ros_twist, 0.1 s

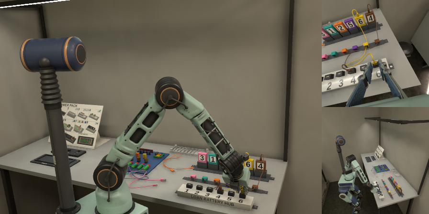R 500 -281 927, 63 15 -77, 22 -98 -1, 23. Base. Camera -647 -832 1644, 74 63 -26, 64 -77 -6

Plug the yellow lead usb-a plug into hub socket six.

twist: {linear: {x: -0.001, y: -0.005, z: -0.005}, angular: {x: 0.00, y: 0.00, z: 0.00}}
gripper: {position: 0.023}
cmd_vel: {linear: {x: 0.000, y: 0.000}, angular: {z: 0.00}}
